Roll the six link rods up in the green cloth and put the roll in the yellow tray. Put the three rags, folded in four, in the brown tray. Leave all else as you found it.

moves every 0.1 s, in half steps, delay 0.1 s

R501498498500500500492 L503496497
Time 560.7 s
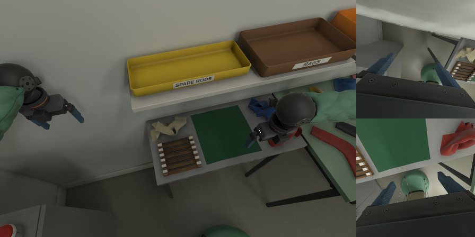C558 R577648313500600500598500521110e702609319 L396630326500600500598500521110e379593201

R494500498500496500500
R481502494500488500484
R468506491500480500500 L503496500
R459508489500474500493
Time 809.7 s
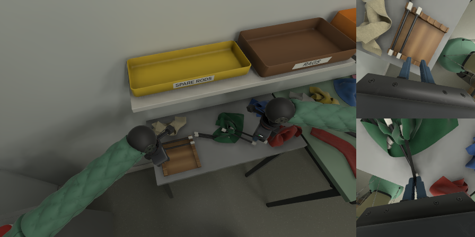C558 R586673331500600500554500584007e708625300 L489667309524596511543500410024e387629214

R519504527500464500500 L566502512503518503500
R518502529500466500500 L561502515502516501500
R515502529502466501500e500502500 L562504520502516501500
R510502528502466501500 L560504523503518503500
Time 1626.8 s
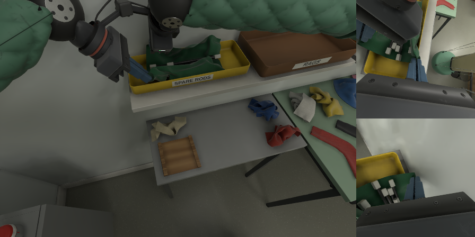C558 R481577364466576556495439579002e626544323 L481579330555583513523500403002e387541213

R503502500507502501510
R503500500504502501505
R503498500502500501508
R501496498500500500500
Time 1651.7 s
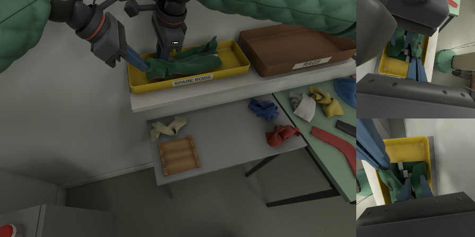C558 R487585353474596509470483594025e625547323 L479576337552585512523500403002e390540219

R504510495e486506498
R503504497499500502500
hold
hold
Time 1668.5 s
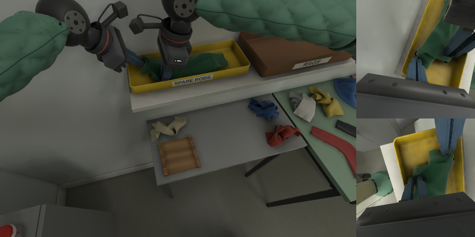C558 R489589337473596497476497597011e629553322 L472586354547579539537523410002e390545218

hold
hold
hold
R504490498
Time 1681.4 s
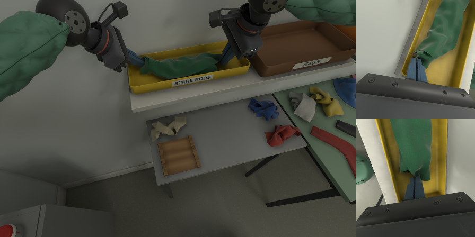C558 R534586355479595521470473592002e669546318 L472586354547579539537523410002e390545218

R500474503496502505500
R498474506498502506500
R496472510496504507500
R494474513496504507500
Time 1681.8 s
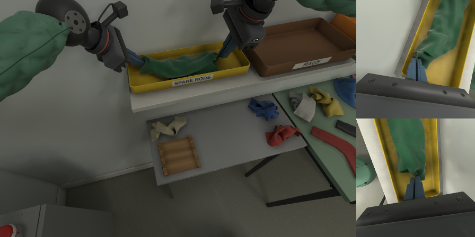C558 R533581356476595519473474593002e669545318 L472586354547579539537523410002e390545218

R494472516496504507500
R494474519498504506500
R494476519498504506500
R495480515498502506500e482496506
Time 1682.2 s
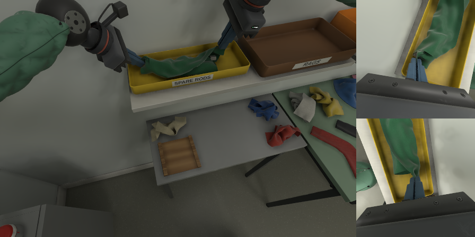C558 R531576360473594518477476594002e668544318 L472586354547579539537523410002e390545218

R498484511499502504500
R500488506
R503494500
hold
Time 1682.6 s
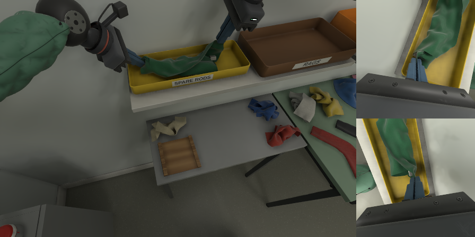C558 R531574362471594518478476595002e667543319 L472586354547579539537523410002e390545218

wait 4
R503492497499502502500
R501488496
R501484496499502504500
R500484494499502504500
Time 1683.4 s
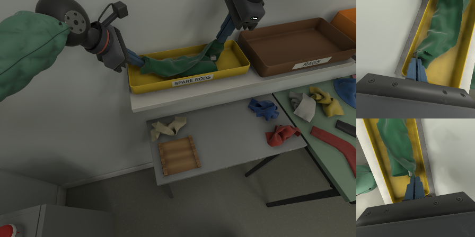C558 R531573362471594517479476595002e668543319 L472586354547579539537523410002e390545218

R502482494499502504500
R501480493499502504500
R502480494498502506500
R501484496499502504500
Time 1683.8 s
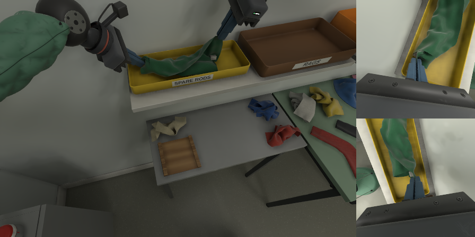C558 R530570361468593517481476595002e668543318 L472586354547579539537523410002e390545218

R501486496499502504500
R501488496
hold
hold
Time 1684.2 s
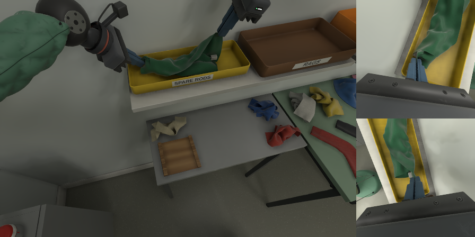C558 R530568361466593516483477596002e669543318 L472586354547579539537523410002e390545218

hold
hold
R503496497
hold
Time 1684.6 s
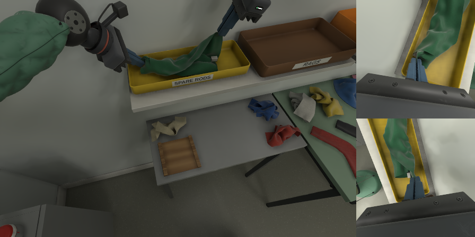C558 R530568361466593516483477596002e669543318 L472586354547579539537523410002e390545218

hold
R501494496502500501500
R501490496500500503500
R501488496
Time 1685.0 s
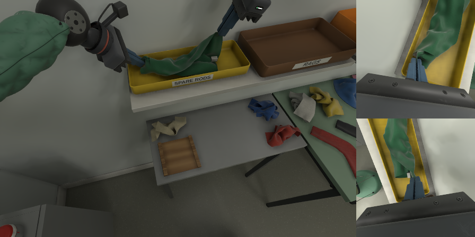C558 R530568361466592517483477596002e669543318 L472586354547579539537523410002e390545218

R502486494
R501484493500500503500
R501484493
R502486494499500504500
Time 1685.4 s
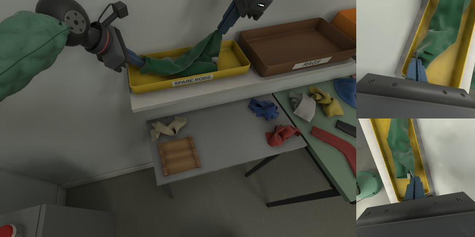C558 R530566360464592516483477596002e669542318 L472586354547579539537523410002e390545218

R501486496
R503488497
R501490496
hold
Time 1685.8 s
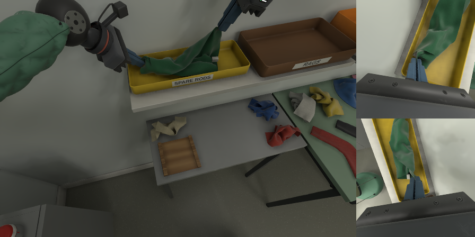C558 R529563359463591516484477596002e669542318 L472586354546579539537523410002e390545218

hold
hold
hold
hold
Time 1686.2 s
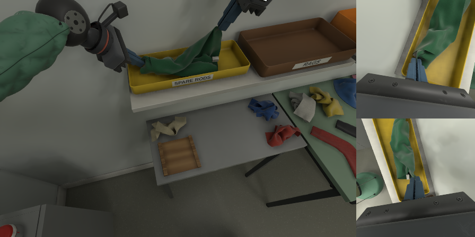C558 R529563359463591516484477596002e669542318 L472586354547579539537523410002e390545218

hold
hold
R505498488502502501500
R507500480504502501500
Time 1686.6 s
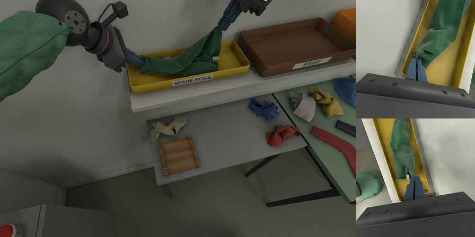C558 R529563359463591516484477596002e670542318 L472586354547579539537523410002e390545218

R511502472507502498500
R511504469507502498500
R512506468507502498500
R512508471507502498500
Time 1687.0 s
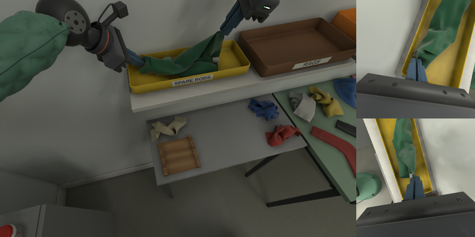C558 R531564354463591520485473595002e671542317 L472586354547579539537523410002e390545218

R512508471507502498500e504502498
R511512469508502499500
R509514471508502499500
R509520471507502498500
